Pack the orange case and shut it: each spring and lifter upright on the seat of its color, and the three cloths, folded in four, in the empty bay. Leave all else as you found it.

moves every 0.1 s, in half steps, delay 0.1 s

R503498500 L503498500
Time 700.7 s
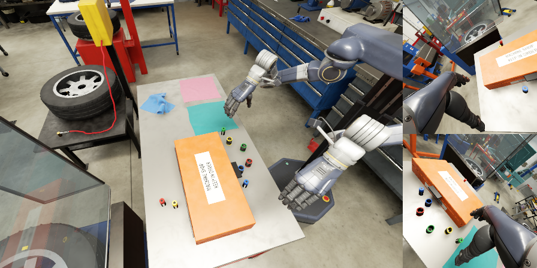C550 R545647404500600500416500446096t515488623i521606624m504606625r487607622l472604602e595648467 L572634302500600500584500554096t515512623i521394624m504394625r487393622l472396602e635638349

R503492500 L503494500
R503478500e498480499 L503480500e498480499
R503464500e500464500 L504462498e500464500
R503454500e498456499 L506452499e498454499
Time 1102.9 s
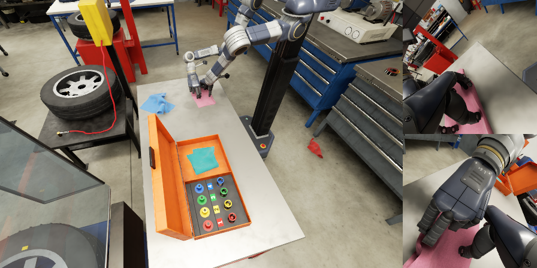C550 R493698502503600500525499403066t515506624i524587626m506587625r490541566l478539560e549649560 L512698507495600500525502403066t514494624i524413626m507413626r490459566l478461559e538584442

Rt501501500
Rt500502500i500498500m500499501 L503506500t501499500
Rt501509500i500497500m500496500l501500499 Lt501491500i499503500m500504500r500500499l501500499
Rt501518499i499493500m500492499r500500497l501500497 L501504498t501483500i499507500m500508500r500500497l501500497
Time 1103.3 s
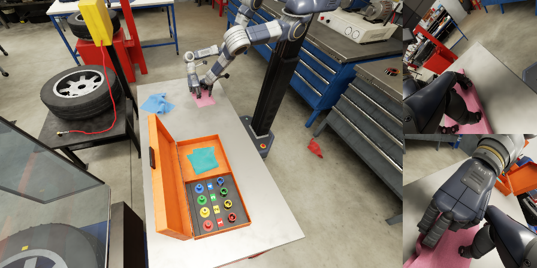C550 R493698502503600500525499403066t515506624i524587626m506587625r490541566l478539560e549649560 L512698507496600500525501403066t515494624i524413626m506413625r490459566l478461559e538584442

Rt501523498i499491500m500489499 Lt502477498i499511499m500511499
Rt501518498i499491499m500490499r500500497 Li500510499m500509499r500500497
Ri500493499m500492500r500500497l501501497 Lt501489498i500508499m500507499r500500497l500500498
Rt500502500i500495499l500500498 Lt501497500i500506500m500505500
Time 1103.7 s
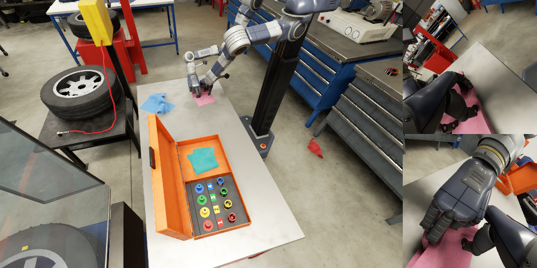C550 R493698502504600500525499403037t516525623i523578625m506577624r490541563l479539557e549649560 L511698507495600500525501403037t515475623i523422625m506423624r490459563l479461557e538584442

Rt499496501i500499500m500499500r500500499l500500499 Lt500503501i500502501m500501501r500500499
Rt499489502i500505501m500506501r500500502l500500502 Lt500510502i500496501m501495502r500500502l500500502
Rt499485502i500508501m500509501r500498503l500500502 Lt500515501i501493500m501492501r500501503l500500503
R503506502501500498500t499484501i501508500m500509501r500499503 Lt500515501i501492500m500493500r500501503
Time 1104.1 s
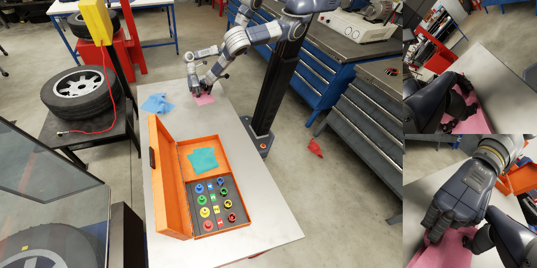C550 R493698502504600499525498403032t516527623i523574625m506574624r490540561l479539555e549649560 L511698507495600501525502403034t515475623i523426625m506426625r490460561l479461556e538585442

Rt499485501i501506500m500507501l500500502 Lt501513501i501494500r500500502l500500502
Rt500488500i500502500r500500502 Lt501511500m500498500r500500502l500500502
Rt500491500m500504501r500501502l500500502 Li500499500
Rt500499500m500502500 L503506500t501501500r500500501
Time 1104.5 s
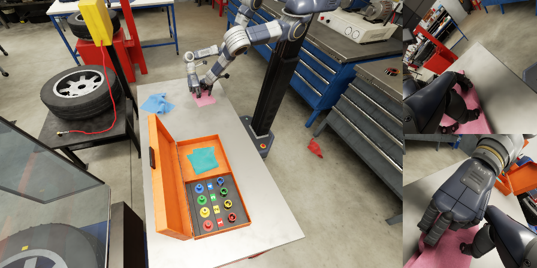C550 R493698502504600500525499403056t515511624i524583625m506582625r490539564l479539558e549649560 L512698507495600501525502403055t514488624i524417625m506419625r490460565l479461559e538584442

R503508502t500512500i500496500m500497500r500501500 L503506500t501490500i499503500m500503500
Rt501523498i500492499m500492499r500500497l500501498 Lt502481499i499507500m500507499r500499498l500500497
Rt502531495i499488499m500487498l501500497 L501508498t502472496i499512499m500511498r500500497l501500497
Rt502527494i499488498m500487497r500500497l501501497 Lt503474495i499513499m500511498
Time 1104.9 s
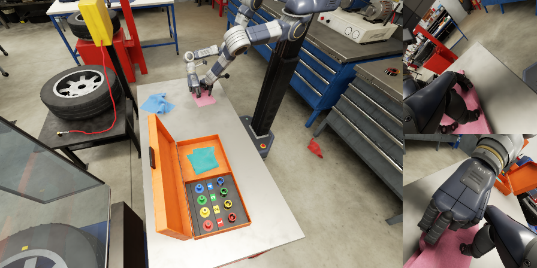C550 R493698502504600500525499403048t515516624i524579625m506580625r490540565l478539559e549649560 L512698507495600500525502403049t514485624i523419625m506421625r490460565l478461559e538584442

Rt501513497m500492499r500500497l501501498 Lt502486497i500510499r500500497l501499498
R503506502t500500501i500496500l500500498 Lt501498500m500504500r500500497l501500498
R503506502t499494503i500499501m500499502r500500497l500500498 Lt500504502l500500498
Rt499493503r500500497l500500498 Lt499506503i500501501m500500502r500500497l500500498
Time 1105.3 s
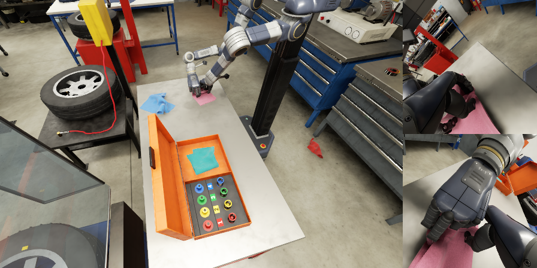C550 R493699502504600499525498403014t516539620i523568624m506568623r491540561l479540555e549649560 L511699507495600501525502403016t516463620i523431624m506432623r490460562l479460556e538585442

R502508504t499494502l500501498 Lt499506502l500500498
Ri501500501r499501499 L503508500i500500501
Rt500493502i501502501m500502501r499501501l500500501 Lt500507501i501498500m500498500r500500501l500500501
Rt499488502i501506501m500506501r500500502l501499504 L502508497t500511502i501494501m500494501r499500504
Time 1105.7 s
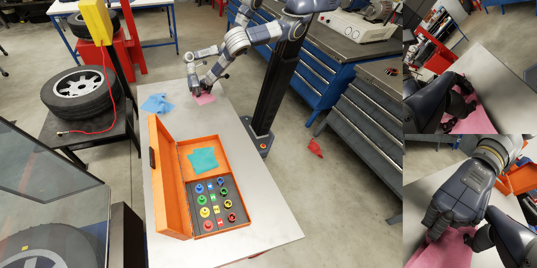C550 R493698502504600499525498403019t516534622i523568625m506567624r490540558l479541553e549649560 L512698508495600501525503403020t515467622i523432625m506432625r491460559l479460553e538585442

Rt499484502i500508500m500509501r500500505l500499503 Lt500514502i501492501m500492501r500501504l500501505
Rt499484501i500508500 Lt500515502i501492501m500493501r500500502
R503510502t499485501i500507500m500507501r500500503l500500502 L503508500t500515501i500493500m500494500r500500502l500500504
R503508502t500486501i500503500m500505501r500500502 L501508498t500514501i500495500r500500502l500500502
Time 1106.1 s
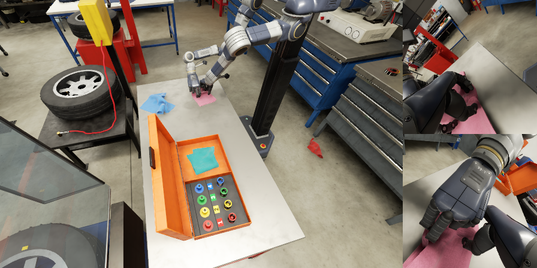C550 R493698502504600499525498403037t515523623i523575625m506575624r490540563l478540556e549649560 L512698507495600501525502403035t515476623i524426625m506425625r490461563l479461558e538585442

Rt500489501i500501500r500500502 Lt500513501i500496500m500497500
Rt500491501i500499500m500503501r500500502l500500502 L502506497t501511501r500500502
Rt500494501m500502501 Lt501509501m500501500
Rt500505500m500499500l500499501 Lt501502501m500501500r500499501
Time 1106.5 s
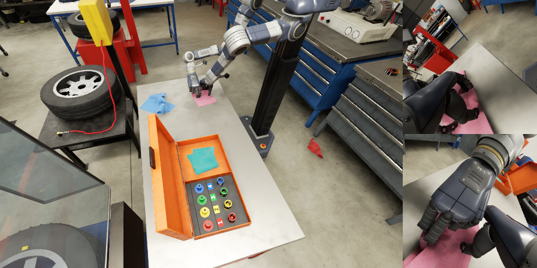C550 R493698502504600500525499403049t515514624i523577625m506577625r490540565l478540558e549649560 L512698507496600500525502403049t514486624i524422625m506421625r490461565l478461559e538584443

Rt501515498i500495499m500495499r500500498l501500499 Lt501489500i500504500m500505499r500499499l501500499
Rt502525496i499491499m500491498r500500497l501500497 Lt502478497i499509499m500508498r500500497l501500497
Rt502526495i499490499m500489498 Lt503471494i499513498m500511497r500500497
Rt501517496i499492499r500500497l501500498 Lt503476494i499511498m500510497r500500497
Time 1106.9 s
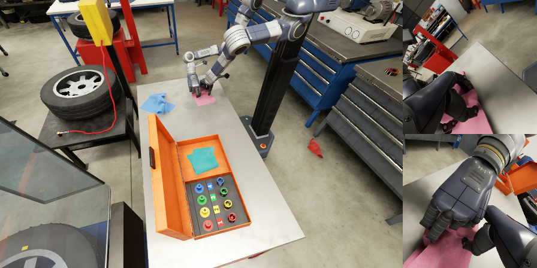C550 R493699502504600500525499403026t516530622i523571624m506571623r490540564l479540557e549649560 L512698507496600500525501403032t515474623i523427625m506428624r490460564l479461558e538584443

Rt500504500m500495500r500500497l500500498 Lt501492498i500506499m500506499r500500497l501500497
Rt499496502i500498501m500498501l500500498 Lt500503502i500502501m500502501
Rt499493503i501501501m500500501r500500497l500500498 Lt499507503i501500501m500499502r500500497
Rt499494502i501501501m500500501l500501498 Lt499508503r500500497l500499498
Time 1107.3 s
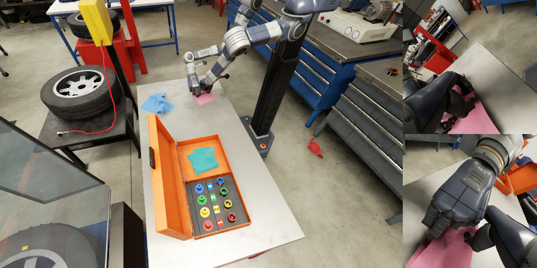C550 R493699502504600499525498403013t516537621i523565624m506566623r490540561l479540555e549649560 L512699507495600501525502403012t516462621i523435624m506435623r491460560l480461555e538585442

Rt499495502m500500501r500501498 Lm500499501r499499498
Rt499495502 Lt499506502i500499501r499498500
Rr499501501l500500501 Ll500499501
Rm500501501 Lt500506502i500499501m500500501r500499501l500500501
Rt500494501i500502501m500502501r500500502 Lt500507502i500497501m500498501r500500502l500500502
Rt500490501i500505501m500505501r500499503l500500503 Lt500510502i501494501m500496501r500500503l500501504
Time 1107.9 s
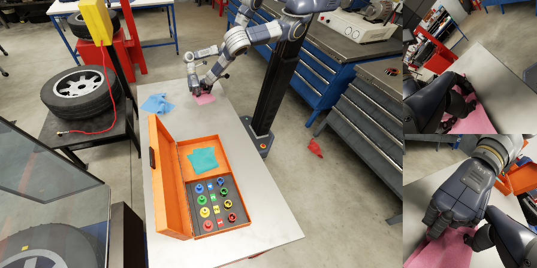C550 R493698502504600499525498403017t515534623i523566625m506565624r490541560l478541554e549649560 L512698507495600501525502403017t515466622i523435625m506433624r490459559l479460554e538585442

Rt500487501i500507500m500508501r500498504l501499505 Lt500513502i501493501m500494501r500500504
Rt499488501i500507500m500508501 Lt500513501i501493500m500495500r500500504l500500503
Rt499489501i501506500m500507501r500500502l501499503 Lt500513501i500494500r500500502l500500502
Rt499490501i500502500m500505501r500500502 L501508498t500511501m500498500r500500502
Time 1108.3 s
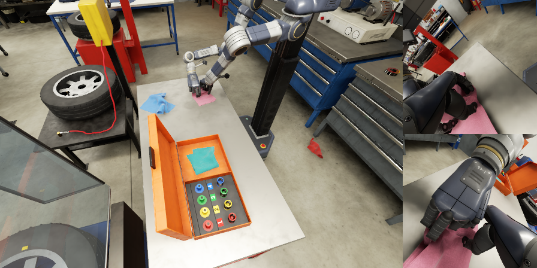C550 R493698502504600499525498403030t515526623i523572625m506571624r490539564l479540558e549649560 L512698507495600501525502403029t515473623i524429625m507428626r490459563l478461558e538584442

Rm500504501r500501501 Lt500510501i500496500
Rt500497501i500498500m500500501r500501501 Lt500505501i500500501m500501500r500501502l501500501
R503508502t501507500i500497500m500498500 Lt501496500i500503500m500503499r500501500
Rt501518497i499493499m500493498r500501498l500500498 L502506497t502486498i499508499m500507498r500500498l501500498
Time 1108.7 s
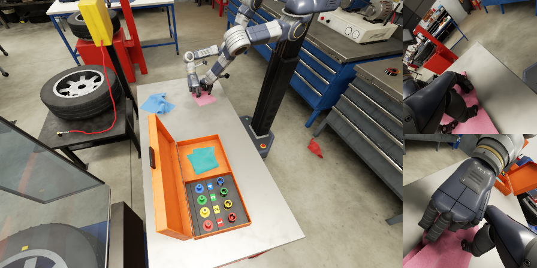C550 R493698502504600500525499403039t515520624i523574625m506574625r490540565l479539559e549649560 L512698508496600501525502403037t515478623i524425625m507427625r490459565l478461559e538584443

Rt502527493i499490498m500489497r500500497 Lt502477495i499512498m499510497r500500497
Rt502523493i499490498m500489497l501500497 Lt502478494i499511497m499510497r500500497
Rt501512497i500493499r500500497 Lt501486496i499509498r500500497l500500498
Rt500501501i500497500m500497500r500500497l501501497 L503504500t500498500i500503500m500503500r500500497l500500498
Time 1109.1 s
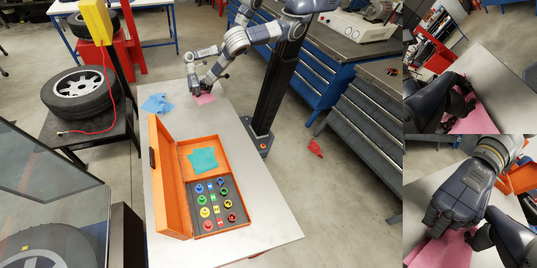C550 R493699502504600500525499403007t516542619i523565623m506564622r490540563l479539557e549649560 L512699507496600501525502403009t516460620i523436624m506436622r490460563l479461557e538585442

Rt499495503i500500501m500500501 Lt500502502i500501501m500501501r500500497l501500498
R503506502t499493503i500501501m500500502r500500497l500500498 L503506500t500505503i501500501m500500502r500500497l501499498
Rt499493502l500500498 Ll500499498
Rt499495502i501502501r500501498 L503506500t500505502r500499498
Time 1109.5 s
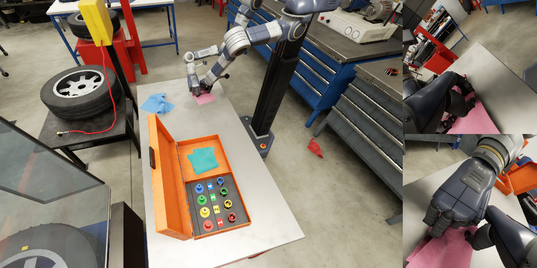C550 R493699502504600499525498403006t516541621i523562624m506562623r490540560l479540554e549649560 L512699507495600501525502403009t516461621i523437624m506437624r490460560l479460555e538585442

Rt500495502m500502501l500501499 Lr499498499
R502508504t500496502r499502500l500501500 Lt499505502r499499500
Rt500494502i500502501r500500501l500500501 Lt499506502i500499501m501499501r500500501l500500502
Rt499491502i500504501m500504502r500498503l501499504 Lt499509502i500497501m501497501r500500504l501502503
Rt499489502i500504501m500505502r500499506l500499503 Lt500511502i500496501m500496501r500501504l501501505
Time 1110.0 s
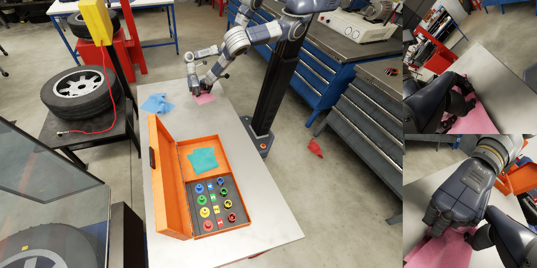C550 R493698502504600499525498403011t516537623i523563624m506563624r490541559l478541554e549649560 L512698507495600501525502403011t515463622i523437625m506437625r490459559l478460554e538585442

Rt499489502i501505501r500500504 Lt500511502m500496501l500501504
Rt499489502m500505502r500500503l500500502 L501506498t500511501i501496500m500496500r500500502
Rt499489502i501503501m500505502r500500502 Lt500511502r500500502l500500502
R503508502t499489501r500500502 Lt500510502i501497501r500500502
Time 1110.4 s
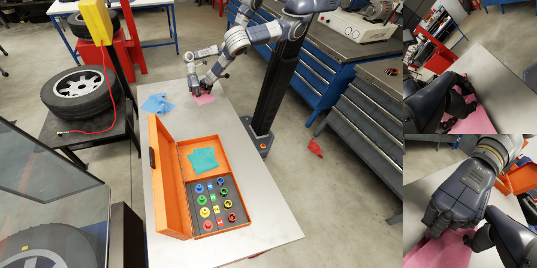C550 R493698502504600499525498403021t515531624i524567625m506566625r490540564l478540557e549649560 L512698507495600501525502403022t515470623i524433625m506433625r490460563l478461559e538585442

Rt499492501i500500501m500502501l500500502 Lt500505501i500501500m500501500r500500503
Rt500494501i500499500r500500501 L502506497t501494499i499503499m500504499r500500501l500500499
Rt501503500i499497499m500499500 Lt502483496i499508498m500509498r500500498l501500497
Rt501512498i499494498m500496499r500500498l501500499 Lt503476492i498512497m499511496
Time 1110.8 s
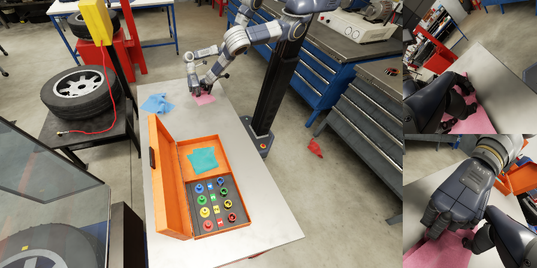C550 R493698502504600499525498403027t515525624i524568626m506567625r490540566l478540559e549649560 L512698507495600500525502403022t515471623i524433625m506434625r490460566l478461559e538584442

R505508504t502518495i499491497m500493497r500500497l501500497 Lr500500497
Rt501517495m500493497 Lt501491497i499506499m500505498r500500497l501500497
Rt501512496i499494498m500494498r500500497l501500498 Lt500495499i500504499m500503499
Rt501511497i499494499m499495499r500500497l500500498 L503504500r500500497
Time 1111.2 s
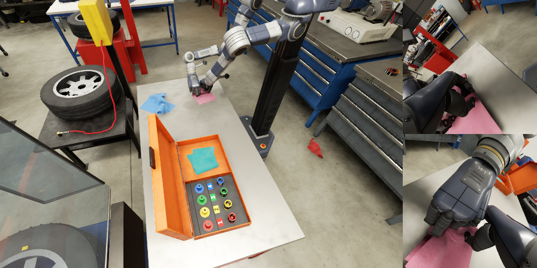C550 R493699502504600500525499403004t516541620i523559623m506560622r490540563l479540557e549649560 L512699507496600501525502403005t516459621i523439624m506439623r490460562l479461556e538585442

R502504501t501508497l500500498 Lt500497500i500503500m500503500r500500497l500500498
R502506501t501506499m500497500r500500497l500500498 Lt499500501i500502500m500502500l500500498
Rt500502500i500498500m500498500l500501498 Lt499502501i500501500m500501500r500499497
Rt500499501i500499501m500499501r500501497l500501498 Lt499503501m500501500r500499499l500499499
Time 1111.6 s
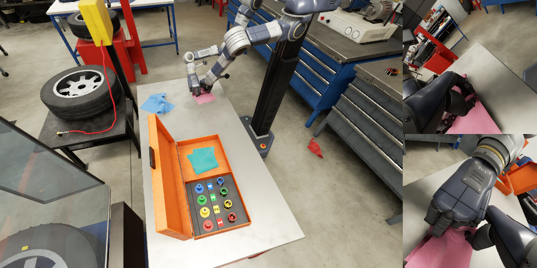C550 R493699502504600499525498403002t516542621i523558623m506559623r491540560l479540554e549649560 L512698507495600501525502403006t516460622i523439624m506439624r490460559l479461553e538585442

Rt500499501r500500498 Lr499498500
Rt500498501i500500501m500500501r499500500l501499500 L503506500t500497500i500502500m500503500r499498500
Rt499493502i501503501m501502502r499500508l500498507 Lt501493498i500504499m500504499l500499500
R502508504t500498501i501502500m500502501 Lt502485495i499507498m500508497r500499499
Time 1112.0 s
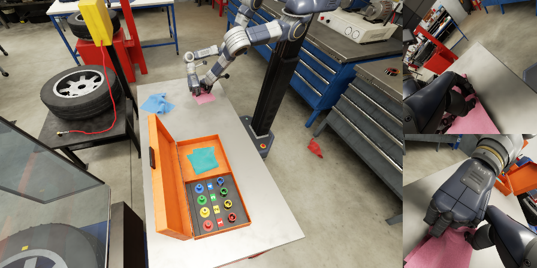C550 R493698502504600499525498403003t516540622i523557624m506558624r490540558l479540553e549649560 L512699507495600501525502403007t516462622i523440624m506440624r490458558l479460552e538585442

Rt500504500i500499500m500499500r500501504l500500503 Lt502482492i499510497m500510496l500499499
Rt501512496i499494498m500495498r500501498l501501498 Lt502482492r500499498
Rt502520492i498490497m500491497
Rm499491496r500500497l501501497 Lt501482493m499509496
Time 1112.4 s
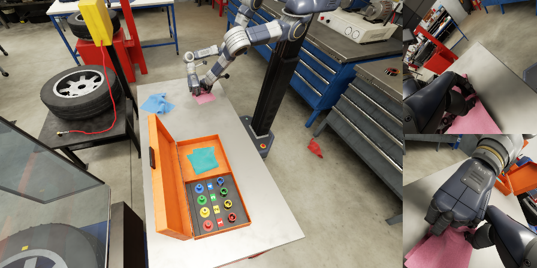C550 R493698502504600499525498403002t516541622i523557624m506558624r490541563l479539557e549649560 L511698507495600501525502403004t517460622i523441624m507441624r490457557l478459551e538585442

Rt502519492i498491497r500500497 Li498510497
Ri499491497l500500498 L503504500m499510496
R502506501m500491496r500501497l500500498 Lt501481492
Ri499490496l500500498 L503506500i499511496
Rr500501497l500501498
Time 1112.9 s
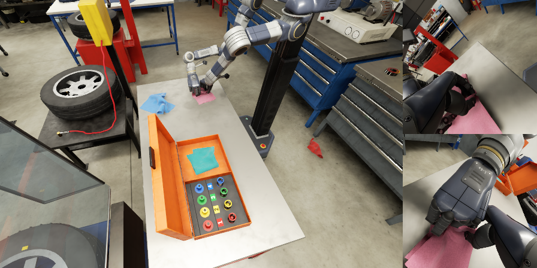C550 R493698502504600499525498403001t516541623i523556624m506557624r490541560l479540554e549649560 L511698507495600501525502403004t516460622i523441625m506442624r490457556l478459551e538585442

Rt502520491l500501498
R503508502r500501498 Lm499510496
Rl500501499 L503504500
R503506502r500501499
hold
Lt501480492
Rm499490496r499501500
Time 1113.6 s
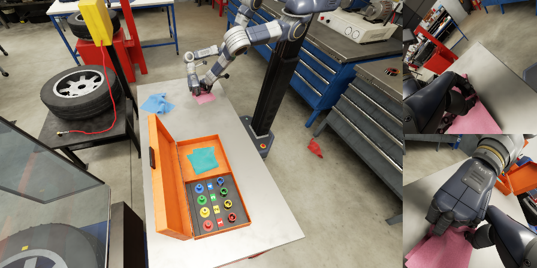C550 R493698502504600499525498403001t516541623i524556624m506557624r490543556l478542551e549649560 L511698507495600501525502403003t517460623i524441625m505442624r490457556l478459551e538584442

hold
Li498511496m500510495
R503500502 L504498501500502500500
R502490504 L503488500
R502478501 L502478501m500511495
R502466501 L502468501
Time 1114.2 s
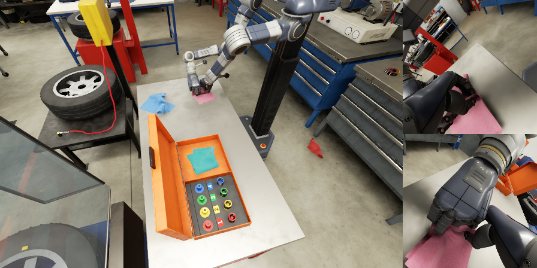C550 R493697503505600500525499403001t516541623i524556624m506557624r489543556l478542551e549649560 L511697507495600501524502403002t517459623i523442625m506442624r490457556l478459551e538583442

R503462500 L503464502i498511496
R502462501 L504462501t501480491
R502464501 L502462501
R502464501 L500464500
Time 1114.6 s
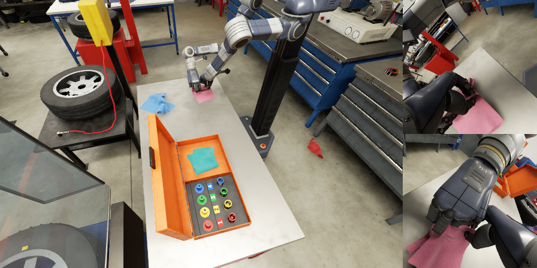C550 R493689502504600500525499403001t516541623i524556624m506557624r489543556l478542551e549649560 L512689507495600501524502403002t517459623i523441625m506443624r490457556l478459551e539576442

R502468501 L502470501
R502472501 L503474500
R503480500 L502478501
R503486500 L502484501
